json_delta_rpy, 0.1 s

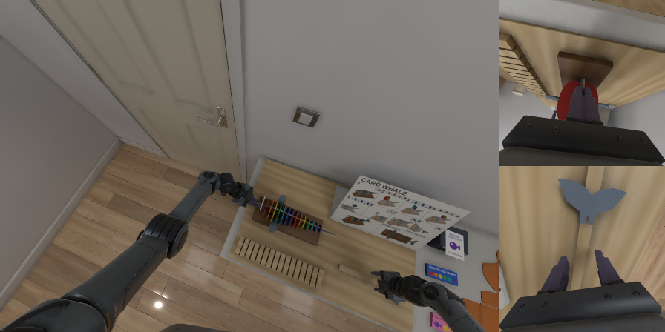R 164 -552 75, 0 0 -100, -99 -10 0, 50. L 421 6 112, -16 -62 -77, 97 -24 0, 4. Base. Camera 218 8 1041, 39 5 -92, 13 -99 0

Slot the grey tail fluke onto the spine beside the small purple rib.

{"right": {"position": {"x": -6.1, "y": -19.6, "z": -3.7}, "rotation": {"roll": 0.1, "pitch": 0.0, "yaw": -4.8}}, "left": {"grip": 0.00}}
